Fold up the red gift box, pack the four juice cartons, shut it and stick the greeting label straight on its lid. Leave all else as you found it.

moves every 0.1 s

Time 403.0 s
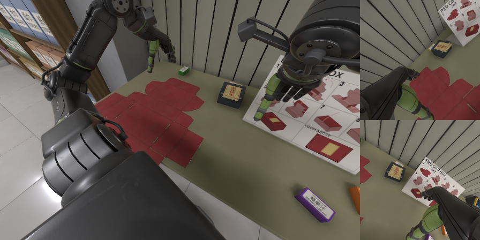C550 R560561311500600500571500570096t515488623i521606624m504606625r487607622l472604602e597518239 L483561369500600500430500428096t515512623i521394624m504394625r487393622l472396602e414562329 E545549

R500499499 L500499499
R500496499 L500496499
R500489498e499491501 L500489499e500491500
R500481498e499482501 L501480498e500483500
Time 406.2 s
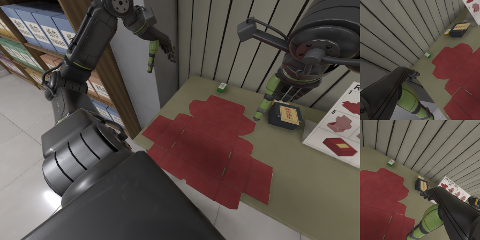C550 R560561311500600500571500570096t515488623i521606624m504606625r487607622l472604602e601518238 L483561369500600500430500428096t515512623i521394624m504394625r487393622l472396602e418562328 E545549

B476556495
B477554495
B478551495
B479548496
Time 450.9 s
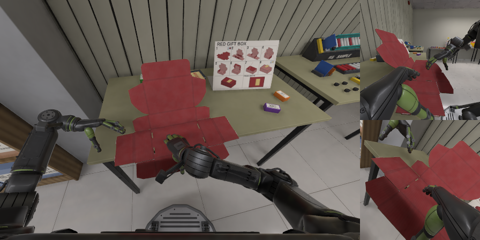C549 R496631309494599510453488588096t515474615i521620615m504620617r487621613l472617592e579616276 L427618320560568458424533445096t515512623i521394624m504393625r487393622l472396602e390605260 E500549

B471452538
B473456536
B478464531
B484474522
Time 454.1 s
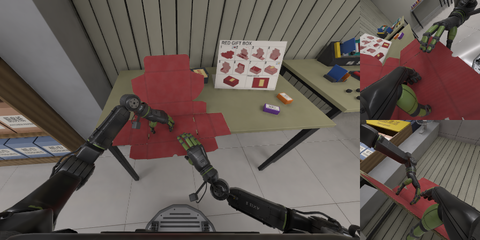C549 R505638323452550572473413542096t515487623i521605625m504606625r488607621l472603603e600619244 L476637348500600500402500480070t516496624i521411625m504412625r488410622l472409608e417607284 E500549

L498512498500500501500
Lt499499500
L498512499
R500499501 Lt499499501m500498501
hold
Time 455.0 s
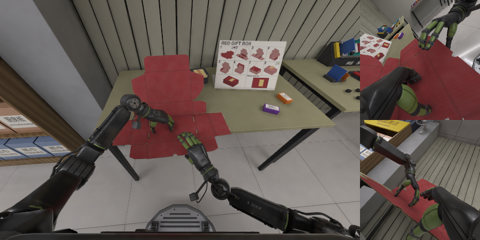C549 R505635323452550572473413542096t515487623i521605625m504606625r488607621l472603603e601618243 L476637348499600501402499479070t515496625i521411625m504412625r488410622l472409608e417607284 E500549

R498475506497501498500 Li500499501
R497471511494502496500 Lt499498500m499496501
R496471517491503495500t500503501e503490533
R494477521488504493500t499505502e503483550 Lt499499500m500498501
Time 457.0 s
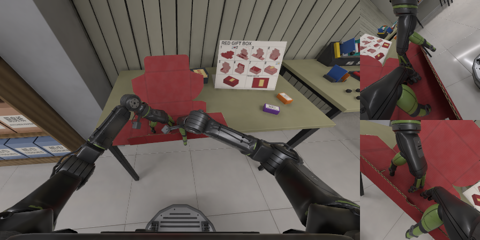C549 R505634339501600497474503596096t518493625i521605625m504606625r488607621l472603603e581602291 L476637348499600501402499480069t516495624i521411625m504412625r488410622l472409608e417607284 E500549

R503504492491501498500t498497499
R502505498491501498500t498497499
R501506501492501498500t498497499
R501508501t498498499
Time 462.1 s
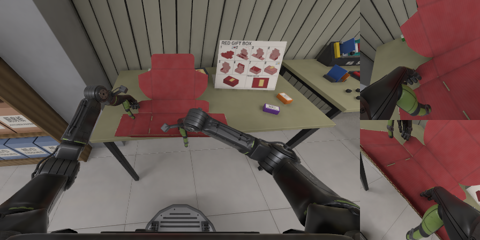C549 R506635338503599490476511596096t516492623i521605625m503614624r488607621l472603603e579602292 L437628372534593491500490400070t515496625i521411626m504411625r488410622l472409608e408604282 E500549

Rt499500500m506482504
Rm505481504
Rm505480504
Rm505479504
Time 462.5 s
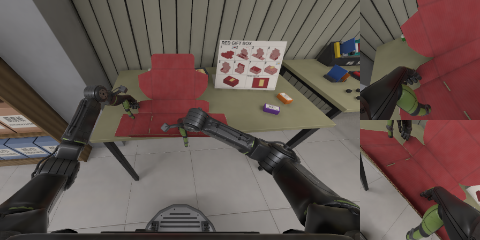C549 R506635338503599490476511596096t516492623i521605625m504610624r488607621l472603603e579602292 L437628372534593491500490400070t515496625i521411626m504411625r488410622l472409608e408604282 E500549

Rt499501500m505479504
Rm504480504
Rm503482504
Rm501484504
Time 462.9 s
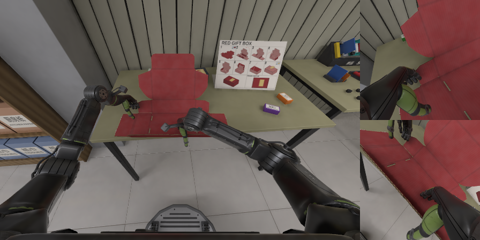C549 R505635338503599490475511596096t515492623i521605625m507604625r488607621l472603603e579602292 L437628372534593491500490400070t515496625i521411626m504411625r488410622l472409608e408604282 E500549

Rm501485503 L496497498500502500500
Rm501486503 L486492495500505500500
Rm500487503 L481490503500507500500
L484493518500507501500
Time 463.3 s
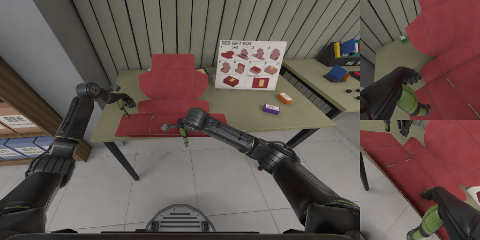C549 R505635338503599490475511596096t515492623i521605625m506604626r488607621l472603603e580602292 L431625374534593488492490401070t515496625i521411626m504411625r488410622l472409608e406601283 E500549

Rt501501500m500488503 L496498527500505501500
L513504528
L523507520500501500500
Rt501501501m500489503 L524506509
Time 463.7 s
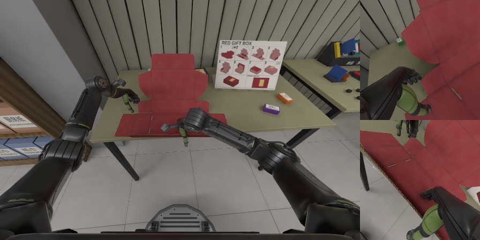C549 R505635338503599490474511596096t515492623i521605625m505604626r488607621l472603603e579602291 L436627383533593486488490401070t515496625i521411626m504411625r488410622l472409608e413595292 E500549

Rm500490503 L517504502
Rt501501501 L509502499
Rm500490503 L502500499
Rt501500500m500490503
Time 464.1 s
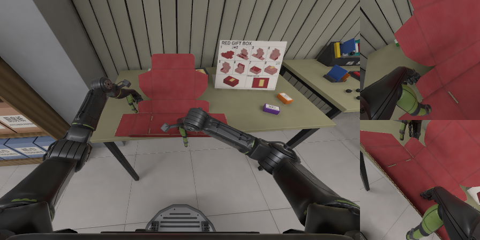C549 R505635338503599490474511596096t516492624i521605625m505605626r488607621l472603603e580602292 L439628383533593487488490401070t515496625i521411626m504411625r488410622l472409608e415596293 E500549

Rm500491503
hold
Rt500501500
Rm500492503
hold
Rm499493503
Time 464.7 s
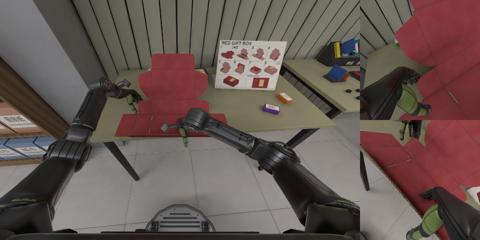C549 R505635338503599490474511596096t516492623i521605625m504605626r488607621l472603603e580602292 L439628383533593487488490401070t515496625i521411626m504411625r488410622l472409608e415596293 E500549

L500499496500500501500
Rm499493502 L500498489
Rm500494502 L501497479500501503500
Rm500494502 L504495471501503506500
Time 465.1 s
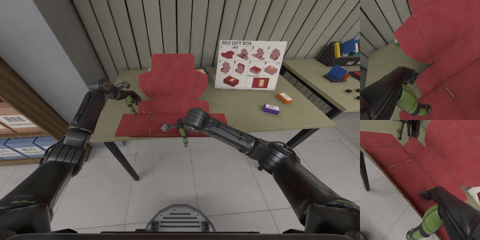C549 R505635338503599490474511596096t516492623i521605625m504605625r488607621l472603603e580602292 L439627379531594487488490401070t515496625i521410626m504411625r488410622l472409608e413599289 E500549

L510497467501504508500
Rm500495503 L518501468500504508500i500502500
L526503473501505510500
Rm500495503 L532504480502505512500
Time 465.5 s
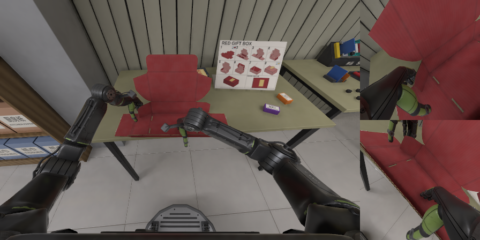C549 R505635338503599490474511596096t516492623i521605625m504605625r488607621l472603603e580602292 L446627366516598488484490402070t515496625i521410625m504411625r488410622l472409608e409604282 E500549

L536504489501505512500
Rm500495503 L537503498501505511500
Rt499500500 L536501508501505509500
L533500517501505505500
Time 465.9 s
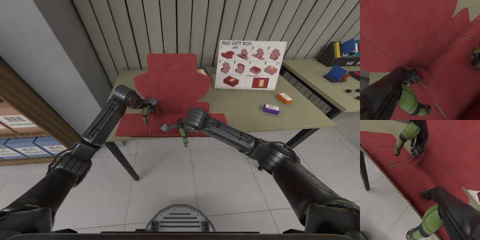C549 R505635338503599490474511596096t516492623i521605625m504606625r488607621l472603603e580602292 L460629364499599489478489403069t515496625i521412626m504411625r488410622l472409608e417604287 E500549

L525500520
R504516496m500495503 L515500516500502500500m500499500
L505496507i500499500
L495490496501500500500
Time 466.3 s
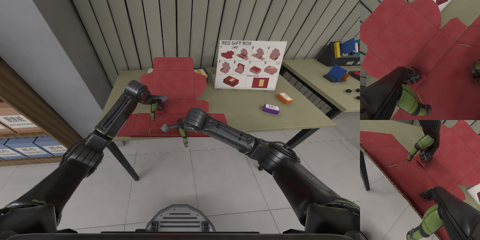C549 R505635338503599490474511596096t515492623i521605625m504606625r488607621l472603603e579602292 L467629370497599489475489404069t515496625i521412626m504411625r488410622l472409608e424602292 E500549

Rm500496503 L486481487501498500500
Rt501500500 L481475482500497500500
Rm500496502 L482469482i500498499
L485467485i500499500
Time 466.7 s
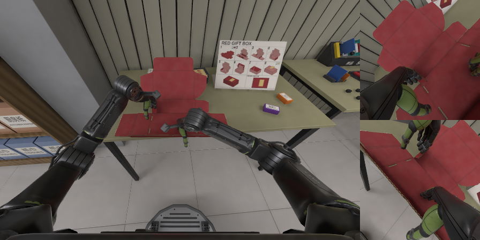C549 R505635338503599490474511596096t516492623i521605625m504606626r488607621l472603603e580602292 L460618364498600491478490403070t515496625i521411625m504411625r488410622l472409608e417601290 E500549

L485473480500504500500
L482487466501510499500
L478498454502515499500i500501500
Rm500497503 L476504447502518499500
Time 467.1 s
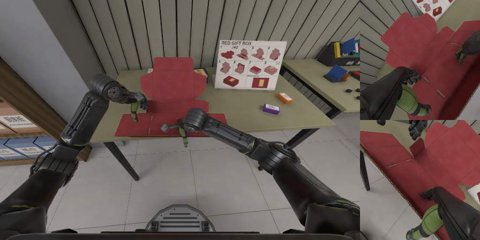C549 R505635338503599490474511596096t516492623i521605625m504606625r488607621l472603603e579602292 L453611349498600493465493407070t515496625i521410626m504411625r488410622l472409608e405601282 E500549

L476506444502519498500
L477507444502519498500
Rt499500500 L477509446502518498500
L478511449502517498500
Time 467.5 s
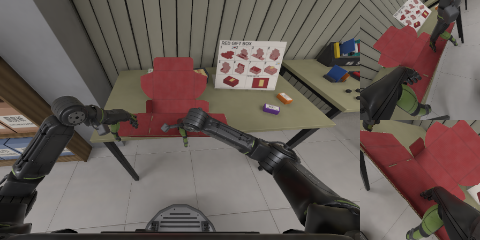C549 R505635338503599490474511596096t516492623i521605625m504606625r488607621l472603603e580602292 L442614325499600498440498420070t515496625i521411625m504411625r488410622l472409608e387601257 E500549

L484518462501513499500
Rm501496502 L492529480500508500500e495503463
L498532494500503500500
L500527501
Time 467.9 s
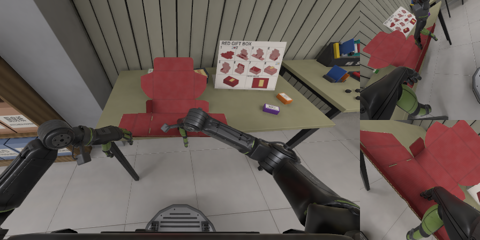C549 R505635338503599490474511596096t515492623i521605625m504607625r488607621l472603603e580602292 L438624314500600500430500429070t515496625i521411625m504411625r488410622l472409608e383601239 E500549

L500517502
hold
L501502501
hold
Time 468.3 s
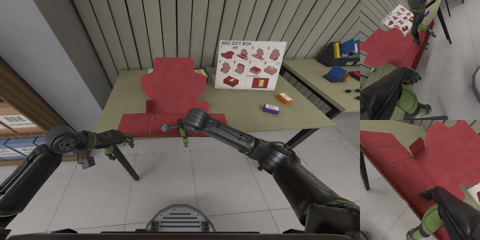C549 R505635338503599490474511596096t515492623i521605625m504607625r488607621l472603603e580602292 L438629314500600500430500429070t515496625i521411625m504411625r488410622l472409608e384602237 E500549

Rm500495503
hold
hold
L502500503
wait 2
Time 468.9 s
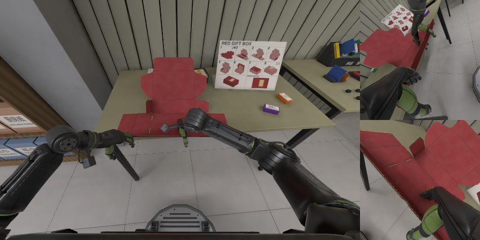C549 R505635338503599490474511596096t515492623i521605625m504607625r488607621l472603603e580602292 L438629315500600500430500429070t515496625i521411625m504411625r488410622l472409608e384603238 E500549

hold
L499501508
Rm501494503 L496504516
L494505525500501500500
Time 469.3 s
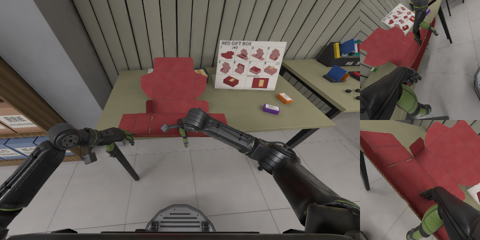C549 R505635338503599490474511596096t515492623i521605625m504607625r488607621l472603603e580602292 L437630319500600500430500429070t515496625i521411625m504411625r488411622l472409608e384603240 E500549

L493504532500502500500
Rt500499500m501494502 L495501536499503500500
Rt500497500 L500498537499505500500
Rt500496500 L506497536500508501500
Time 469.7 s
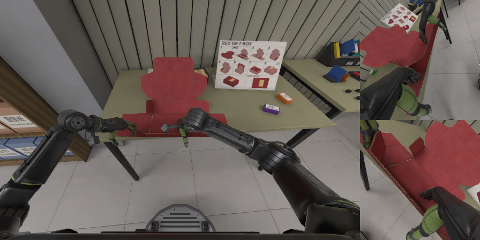C549 R505635338503599490474511596096t515490623i521605625m504606625r488607621l472603603e580602292 L435630334500600499425500434069t515496625i521411625m504411625r488410622l472409608e388604252 E500549

L512498534501511501500m500499500
L518498531501514500500
L523499527500515500500
L528499521500516501500
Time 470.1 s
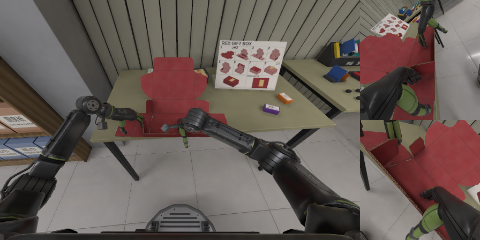C549 R505635338503599489474511596096t515487623i521605625m504606625r488607621l472603603e580602292 L443630346500600499413500451070t515496625i521411625m504411625r488410622l472409608e396604269 E500549

L532499513501517501500
Rm500495503 L534499503501518500500
L533500494500517500500i500499500
Rt500502500 L527501486500513500500
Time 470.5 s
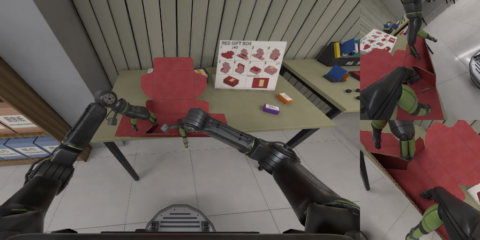C549 R505635338503599489474511596096t516487623i521605625m504606625r488607621l472603603e580602292 L457630346500600500403500475070t515496625i521412626m504410625r488410622l472409608e405604279 E500549

L521501482500509500500
Rt499501500 L513499487500505500500i500498500
L504496496
L495488507500498500500
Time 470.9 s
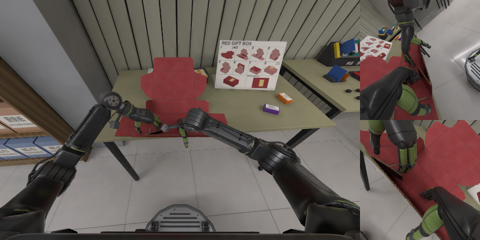C549 R505635338503599490474511596096t515488623i521605625m504606625r488607621l472603603e580602292 L461629342499600500402500481070t515496625i521410626m504410625r488410622l472409608e406605279 E500549

L488478515500495500500
L485470516500493500500i501500500
Rm500495503 L486468513499493500500
L490471509499495500500
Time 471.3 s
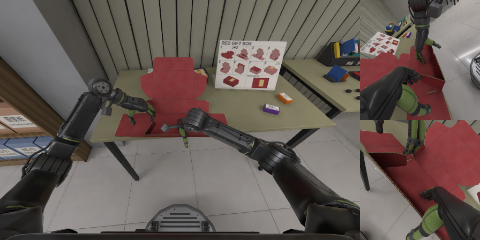C549 R505635338503599490474511596096t515488623i521605625m504606625r488607621l472603603e580602292 L455616348500600500404500472070t515496625i521410626m504410625r488410622l472409608e404599283 E500549

L494478504500497500500
L497489502500498500500
Rm500496504 Li500501500
hold
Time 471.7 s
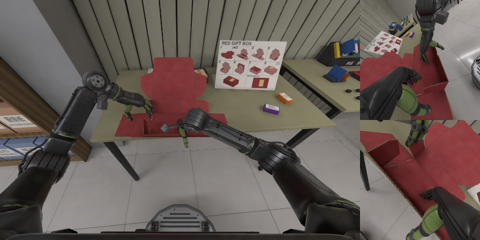C549 R505635338503599490474511596096t515488623i521605625m504606626r488607621l472603603e580602292 L453612349500600500405500469070t515496625i521411626m504410625r488410622l472409608e403596285 E500549

Rt501501500
Rt501502500
Rt501503500m501496502
hold
